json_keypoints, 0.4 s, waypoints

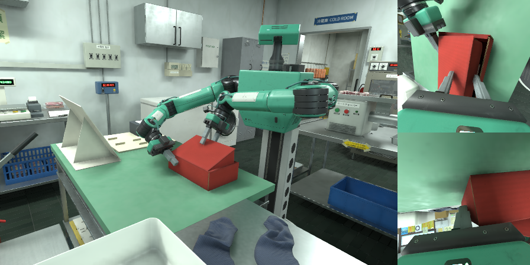R 636 -128 52, -4 85 -53, -100 -5 -1, 0. L 498 -73 115, 49 -10 -86, -85 16 -50, 48. Base. Camera 1260 537 427, -73 -63 -26, -66 75 4
{"right": {"points": [640.5, -229.5, 115.2, 645.8, -127.1, 52.1, 625.9, -128.1, 52.0]}, "left": {"points": [438.6, -60.1, 218.8, 468.6, -67.1, 97.9, 526.5, -78.0, 132.1]}, "base": [0.0, 0.0, 0.000]}

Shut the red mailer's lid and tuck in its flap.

{"right": {"points": [639.3, -229.0, 115.2, 644.2, -126.8, 51.6, 624.3, -127.9, 51.5]}, "left": {"points": [438.7, -60.7, 216.0, 470.0, -67.2, 95.7, 525.9, -78.1, 129.0]}, "base": [-0.1, 0.0, 0.000]}
